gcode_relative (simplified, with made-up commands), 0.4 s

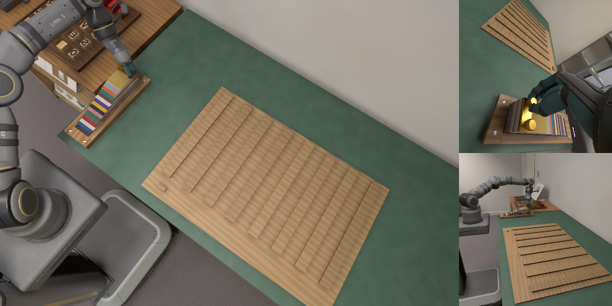R 530 83 944, 0 0 -100, -42 -91 0, 6, tips 5 30 104, 18 47 104, 4 50 105. Base. Camera 245 -458 1702, 30 17 -94, 58 -82 4

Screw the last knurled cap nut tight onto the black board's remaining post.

G91 G1 X-0.3 Y0.3 Z-0.3 A-0.1 B-0.1 C-0.5 S5.0
M100 (thumb) -14.9 -25.6 10.2
M100 (index) 1.7 11.4 4.4
M100 (middle) -0.3 9.9 3.8
